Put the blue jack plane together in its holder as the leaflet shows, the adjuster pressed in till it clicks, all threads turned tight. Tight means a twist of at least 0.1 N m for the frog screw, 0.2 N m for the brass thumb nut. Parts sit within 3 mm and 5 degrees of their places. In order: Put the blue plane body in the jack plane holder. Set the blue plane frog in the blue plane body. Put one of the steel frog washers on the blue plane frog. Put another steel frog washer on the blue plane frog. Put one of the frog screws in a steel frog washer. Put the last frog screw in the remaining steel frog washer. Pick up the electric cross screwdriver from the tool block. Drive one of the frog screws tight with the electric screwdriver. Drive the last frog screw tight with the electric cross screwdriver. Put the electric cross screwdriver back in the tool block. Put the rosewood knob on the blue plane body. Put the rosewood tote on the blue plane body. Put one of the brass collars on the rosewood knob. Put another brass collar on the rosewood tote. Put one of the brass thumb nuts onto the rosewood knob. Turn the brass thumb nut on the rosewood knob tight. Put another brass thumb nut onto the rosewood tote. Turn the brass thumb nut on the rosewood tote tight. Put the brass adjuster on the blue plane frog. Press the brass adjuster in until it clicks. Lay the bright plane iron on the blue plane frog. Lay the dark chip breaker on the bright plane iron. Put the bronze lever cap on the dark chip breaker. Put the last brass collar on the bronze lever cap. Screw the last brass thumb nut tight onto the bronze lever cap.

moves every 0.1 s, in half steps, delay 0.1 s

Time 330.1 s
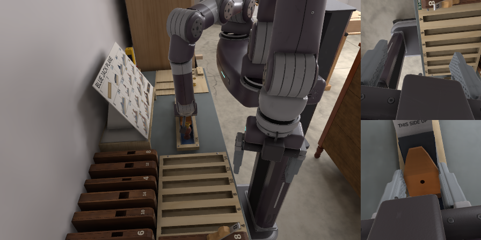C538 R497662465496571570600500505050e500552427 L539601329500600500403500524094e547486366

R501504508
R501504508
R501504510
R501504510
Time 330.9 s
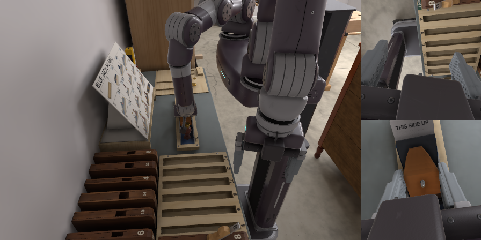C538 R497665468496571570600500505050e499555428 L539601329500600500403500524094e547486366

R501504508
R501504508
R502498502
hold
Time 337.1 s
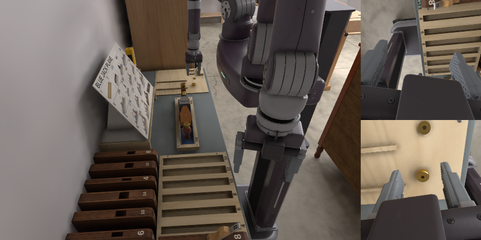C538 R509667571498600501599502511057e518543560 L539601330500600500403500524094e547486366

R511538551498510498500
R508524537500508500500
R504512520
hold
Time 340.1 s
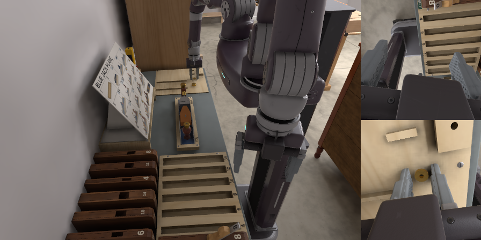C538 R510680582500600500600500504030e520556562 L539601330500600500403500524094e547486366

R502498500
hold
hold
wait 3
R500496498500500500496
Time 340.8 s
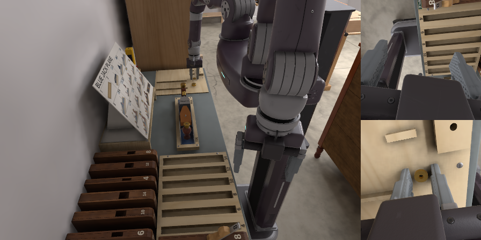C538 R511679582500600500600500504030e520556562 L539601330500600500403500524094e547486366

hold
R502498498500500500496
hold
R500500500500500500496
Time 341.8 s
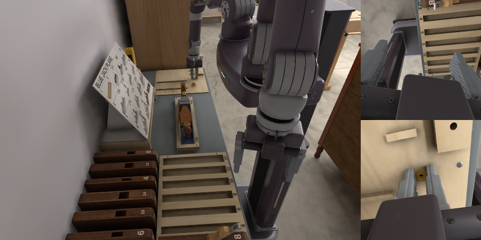C538 R510679582500600500600500504018e520555562 L539601330500600500403500524094e547486366

R497464492502498500500
R488454477504494502500
R478450460506490503500
R468442445511484505500
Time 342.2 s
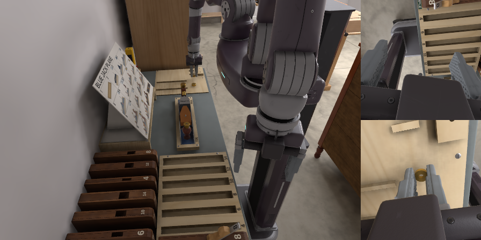C538 R509672579499600503600501507018e517545560 L539601330500600500403500524094e547486366

R463438431515480509500
R462440422517478512500
R461442418517476512500
R461446416518474514500
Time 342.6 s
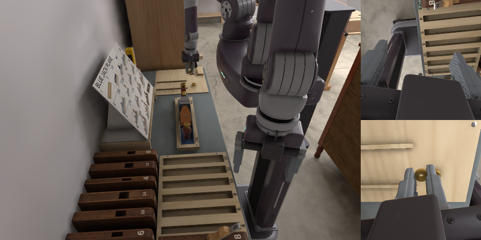C538 R500658563490598514597506523018e508530550 L539601330500600500403500524094e547486366

R465450413518472514500
R469452411517470512500
R470456409517470510500
R474460406521474506500
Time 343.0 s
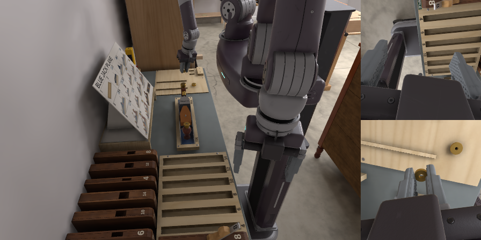C538 R493647544477594525589510544018e498524535 L539601330500600500403500524094e547486366

R478464406522480500500
R484470405520490496500
R490474403517500494500
R494478400515508492500
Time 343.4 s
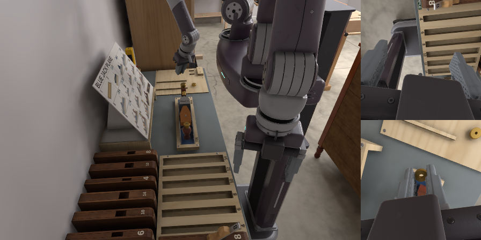C538 R489640526474590534583503555018e486522513 L539601329500600500403500524094e547486366

R498484400516514494500
R504492401516522496500
R506500407516530500500
R509504415515532505500
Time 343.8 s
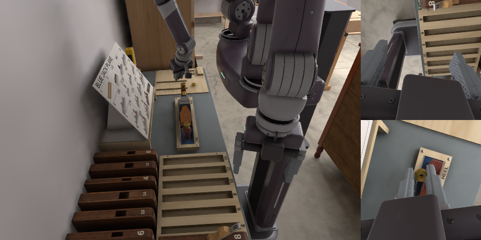C538 R488636503482586548589493545018e484520472 L539601329500600500403500524094e547486366

R510508427513532507500
R510514437513532511500
R512518442515530512500
R514520442515526510500
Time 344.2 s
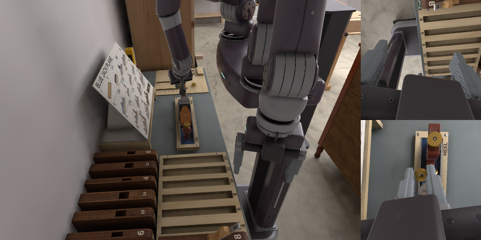C538 R491638484491577563598496519018e492526443 L539601329500600500403500524094e547486366

R517528436513524509500
R521542429509516505500
R521552429
R517556448
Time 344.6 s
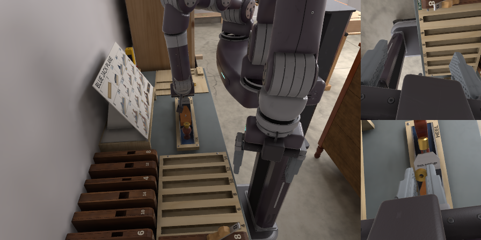C538 R495646469496570571600501505018e500538429 L539601329500600500403500524094e547486366

R509554471
R503548488
R500540498
R500524502
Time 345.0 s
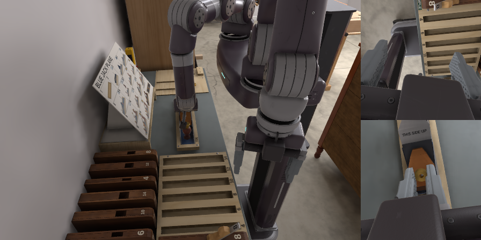C538 R497656463497570571600500504018e501546426 L539601329500600500403500524094e548486366

hold
hold
hold
hold
hold
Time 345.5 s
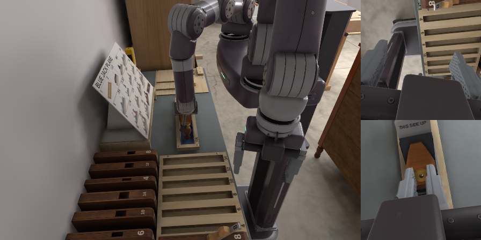C538 R497659463497571570600500504018e501549426 L539601329500600500403500524094e547486366

R501500506
hold
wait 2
R502502502
R502506500
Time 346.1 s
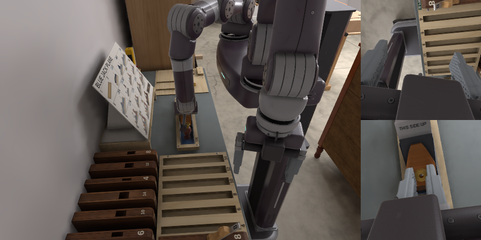C538 R497659463497571570600500504018e501549426 L539601329500600500403500524094e547486366

R500508498
R500510498
R500510498
R500508498
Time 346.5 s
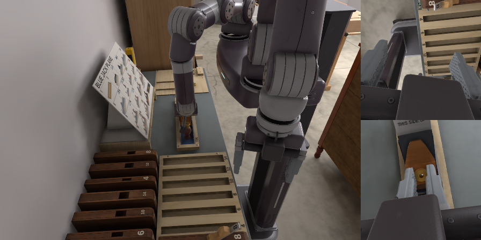C538 R497661463497571570600500504018e501551426 L539601329500600500403500524094e547486366

R500508502
R501508506
R501506510
R501506510
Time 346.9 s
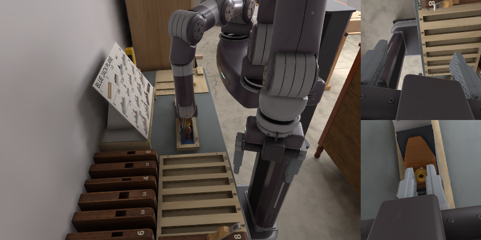C538 R497663463497571570600500504018e501553426 L539601329500600500403500524094e547486366

R501506510
R501506510
R501506510
R501506510
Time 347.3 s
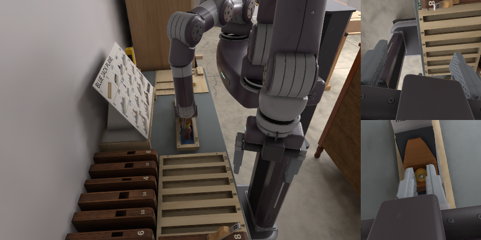C538 R497665465497571570600500504018e500555427 L539601329500600500403500524094e547486366

R501506510
R501506510
R500498502
hold
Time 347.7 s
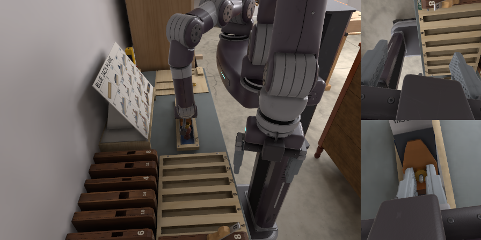C538 R497666466497571570600500504018e500556427 L539601329500600500403500524094e547486366

R500500502
hold
hold
hold
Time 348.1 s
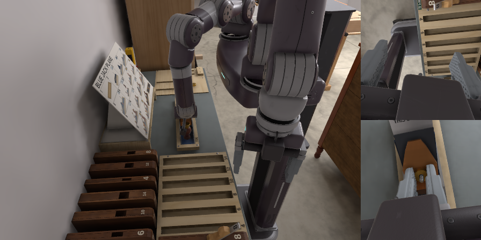C538 R497666466497571570600500504018e500556427 L539601329500600500403500524094e547486366

R502498502500500500512
hold
hold
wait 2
R501490492
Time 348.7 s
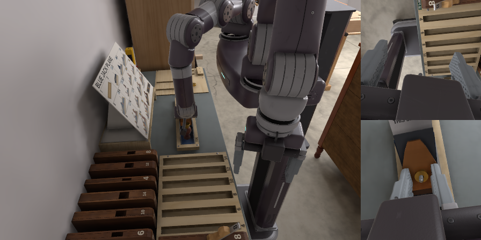C538 R497666466497571570600500504030e500555427 L539601329500600500403500524094e547486366

R502476480
R500466480
R495460488
R487448509
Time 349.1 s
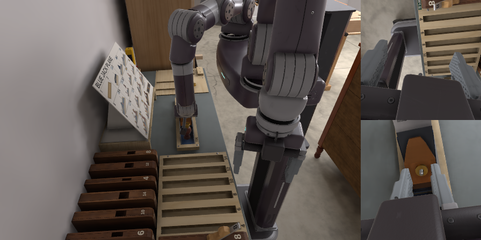C538 R497661462497571570600500504030e501551426 L539601329500600500403500524094e547486366

R479438532500500500500
R476442545496494498500
R479454548489488495500
R483464546487480491500
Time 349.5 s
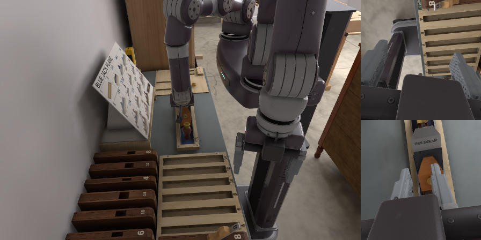C538 R492648468495573568600499508030e496535434 L539601329500600500403500524094e547486366

R486470544487474487500
R489472545485470488500
R489476547485470490500
R489478553485470491500
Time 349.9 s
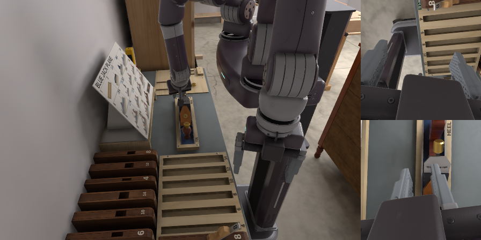C538 R489642477490580559596493525030e493526442 L539601329500600500403500524094e547486366

R490478561483468494500
R493482571484468498500
R497486583484468500500
R500494593482472504500
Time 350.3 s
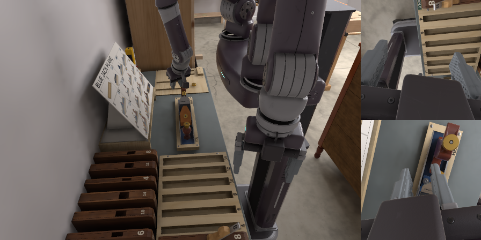C538 R486638490482588545587493549030e488518461 L539601329500600500403500524094e547486366

R504504596483478508500e481506665
R510514597481488510500e494518680
R516522595481500512500e517524685
R521528590481512508500
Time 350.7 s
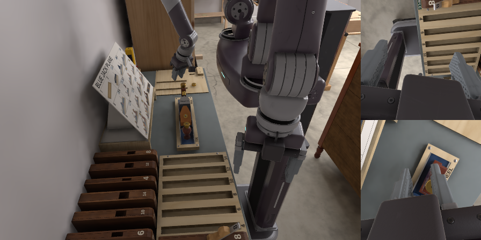C538 R487639514471592526578507562030e487520508 L539601329500600500403499524094e547486366

R525532582480524502500
R528538576481530494500
R532542573485530488500
R534546573486530485500
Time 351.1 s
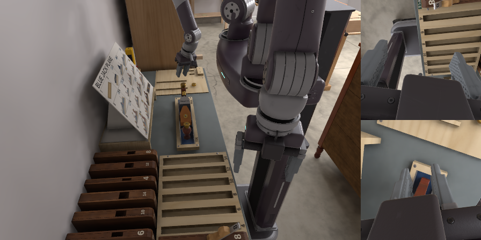C538 R493647532476596517588514545030e497525534 L539601330500600500403499524094e548486366

R535550571486530483500
R537556571486530483500
R539560570484530484500
R539560564484526486500
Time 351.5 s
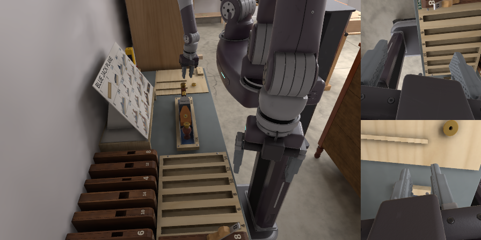C538 R500658546489599511596508526030e504532545 L539601329500600500403500524094e547486366

R536556559485522488500
R525544548491518491500
R516528537498514496500
R508514519
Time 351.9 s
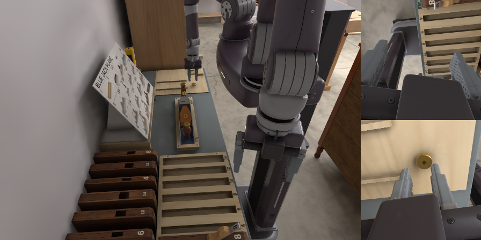C538 R508671561500600500600500507030e513545556 L539601330500600500403500524094e547486366

R502504504500502500500
hold
R498498498
hold
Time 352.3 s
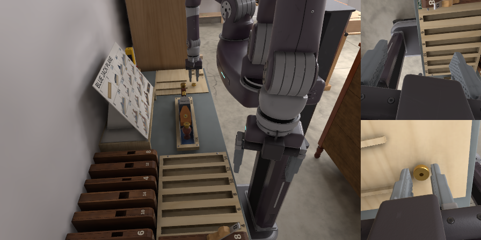C538 R509672562500600500600500505030e514545556 L539601330500600500403500524094e547486366

R500498500500500500508
R500502498
R499504494
R501506490
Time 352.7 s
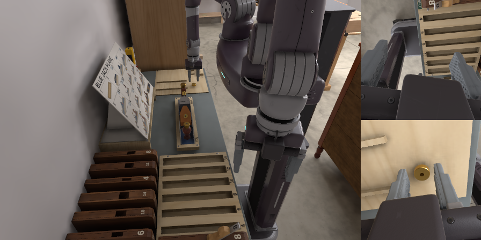C538 R509673562500600500600500504038e513546556 L539601330500600500403500524094e547486366

R501506490
R501506490
R499508494
R500508498
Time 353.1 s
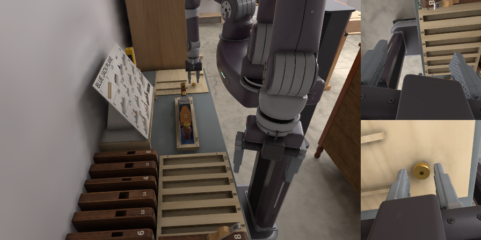C538 R509675560500600500600500505038e512548556 L539601330500600500403500524094e547486366

R500508498
R500510500
R502510500
R502510498
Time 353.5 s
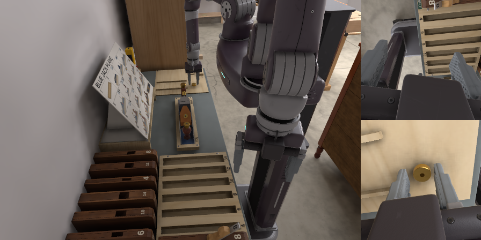C538 R509677560500600500600500505038e512549556 L539601330500600500403500524094e547486366

R500508498
R500506500
R500506500
R502506500
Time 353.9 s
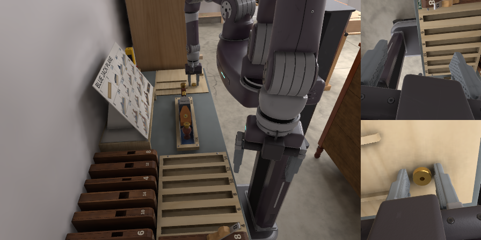C538 R509679560500600500600500505038e512552556 L539601330500600500403500524094e547486366

R502504498
R500498500
hold
hold
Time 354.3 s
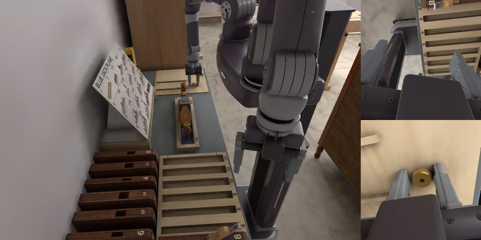C538 R509680560500600500600500505038e512552556 L539601329500600500403500524094e547486366

hold
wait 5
R502498498
R502498498500500500494
hold
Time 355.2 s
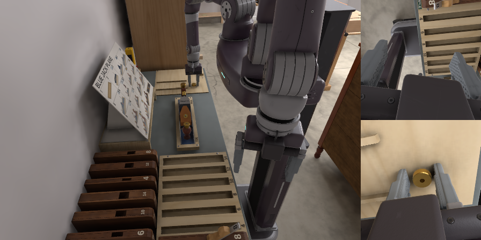C538 R509679560500600500600500505038e512552556 L539601330500600500403500524094e547486366

R500498500500500500494
hold
R500498498500500500494
hold
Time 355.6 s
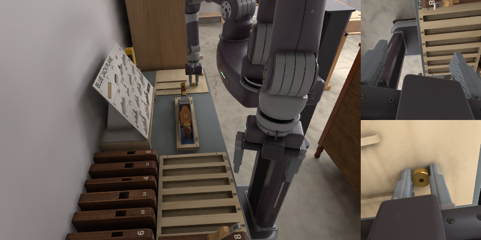C538 R509679560500600500600500505027e512552556 L539601330500600500403500524094e547486366

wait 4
R502498498
hold
hold
R500476496
R497452494502498502500
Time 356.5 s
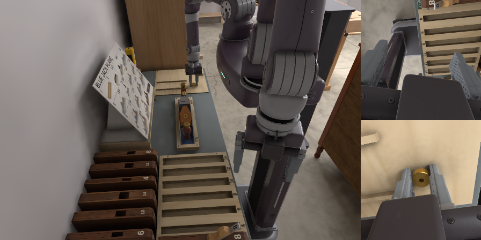C538 R509679560500600500600500505026e512552556 L539601330500600500403500524094e547486366

R488432485509494505500
R479420472513490509500
R471418457515482510500
R464420443518478514500
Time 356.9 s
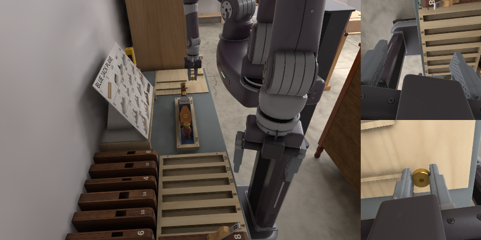C538 R505663556495600508599504511026e509534549 L539601330500600500403500524094e547486366

R461430436518476516500
R461438430518472516500
R462446427518470516500
R466452425516470514500
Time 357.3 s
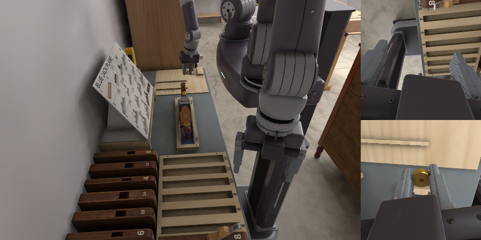C538 R498649543483597519595511529026e503525539 L539601329500600500403500524094e547486366

R470458423519470508500
R476466420520474502500
R479472414522482496500
R482476407521492492500
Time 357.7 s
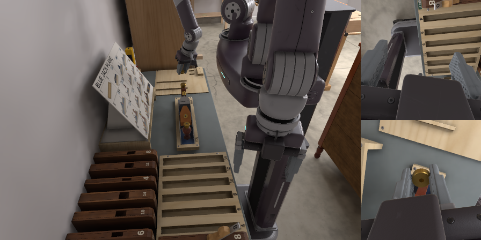C538 R491640526472592527586511550026e492520518 L539601330500600500403500524094e547486366

R488482403519504492500
R494488402519514492500
R500496407519522494500
R507504413518528498500
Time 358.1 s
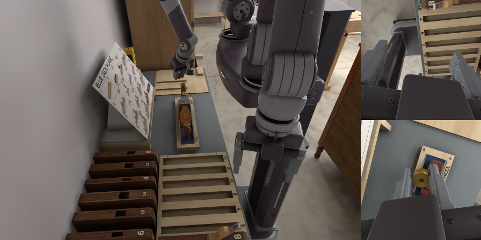C538 R488636504478588543587498549026e486518478 L539601329500600500403500524094e547486366

R508510423517530504500
R509514435515532507500
R510516445515532509500
R511516451515530510500
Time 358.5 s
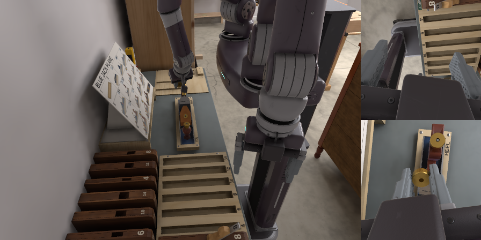C538 R490638486488581558596495527026e491522450 L539601329500600500403500524094e547486366

R513518452515526510500
R515524450513520509500
R520536442511514505500
R522546439
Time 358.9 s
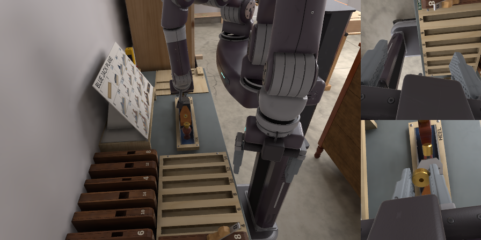C538 R493642474495572569600500507026e497531436 L539601329500600500403500524094e547486366

R517550454502502500500
R509550475
R503546490
R500540500
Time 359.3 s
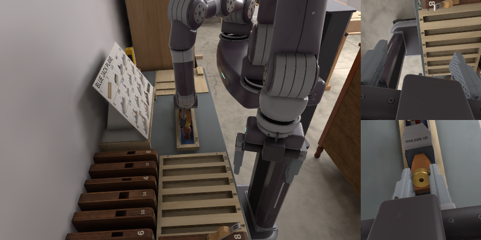C538 R497653463497570572600501504026e502543427 L539601329500600500403500524094e547486366

R500522502
R500506502498500500500
hold
hold
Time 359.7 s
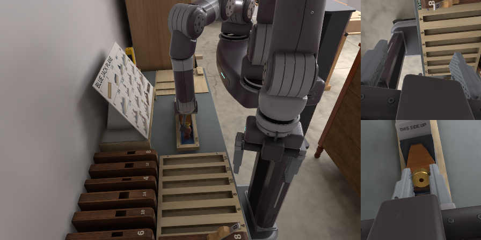C538 R497658463497570571600501504026e501548426 L539601329500600500403500524094e547486366

hold
hold
R500498504
R501498506
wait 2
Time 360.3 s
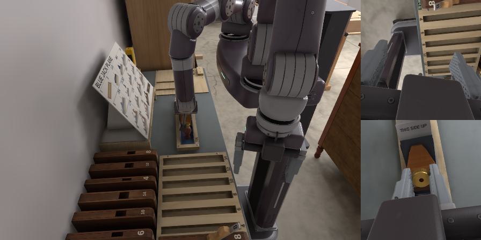C538 R497658463497571571600501504026e501548427 L539601329500600500403500524094e547486366

hold
R500502500
R500506500
R502508498
R502510498
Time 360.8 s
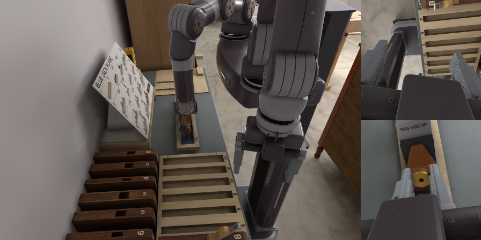C538 R497659463497570571600501504026e501549427 L539601329500600500403500524094e547486366

R500510498
R500510498
R502508498
R502508502
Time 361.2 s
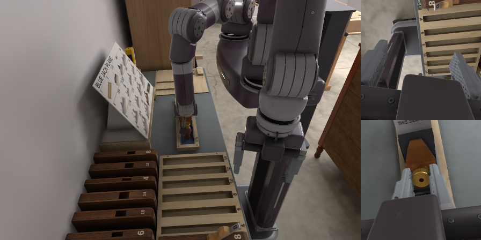C538 R497661462497570571600501504026e501552426 L539601329500600500403500524094e547486366

R501508506
R501506508
R501506510
R501506510
